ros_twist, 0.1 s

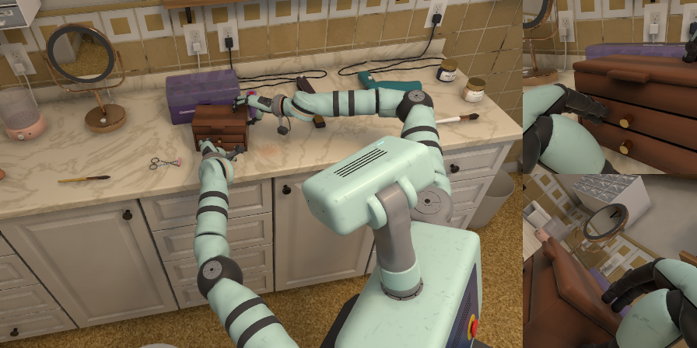R 721 -347 98, 63 12 -77, 75 15 64, 45, tips 12 11 104, 18 68 105, 3 69 105. L 722 -236 44, 11 -76 -64, -97 6 -24, 81, tips 13 10 103, 17 -88 105, 3 -90 105. Camera 111 407 808, 42 -57 -70, -83 -56 -3

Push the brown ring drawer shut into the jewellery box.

right_twist: {linear: {x: -0.001, y: -0.001, z: 0.000}, angular: {x: 0.00, y: 0.00, z: 0.00}}
right_gripper: {position: 0.030}
right_thumb: {thumb_x: 0.000, thumb_y: 0.000, thumb_z: 0.000}
right_index: {index_x: 0.000, index_y: 0.000, index_z: 0.000}
right_middle: {middle_x: 0.000, middle_y: 0.000, middle_z: 0.000}
left_twist: {linear: {x: 0.000, y: -0.001, z: 0.000}, angular: {x: 0.00, y: 0.00, z: 0.00}}
left_gripper: {position: 0.081}
left_thumb: {thumb_x: 0.000, thumb_y: 0.000, thumb_z: 0.000}
left_index: {index_x: 0.000, index_y: 0.000, index_z: 0.000}
left_middle: {middle_x: 0.000, middle_y: 0.000, middle_z: 0.000}
